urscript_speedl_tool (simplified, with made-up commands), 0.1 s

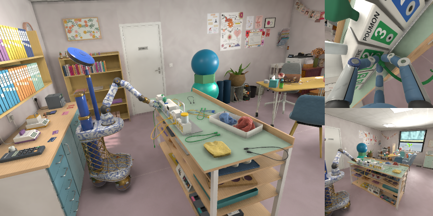R -102 749 1993, 77 59 26, -55 81 -20, 9, tips 0 -8 144, 11 8 145, -13 10 146. Base. Camera 1660, -3 36 93, 100 8 0

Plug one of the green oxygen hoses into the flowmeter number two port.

speedl(in_tool([-0.002, 0.019, -0.026, 0.00, 0.00, 0.00]), a=5)
rq_move(255)
set_thumb([0.000, -0.071, 0.046])
set_index([0.099, 0.065, 0.091])
set_middle([-0.106, 0.071, 0.102])
set_base([0.000, 0.000, 0.00])
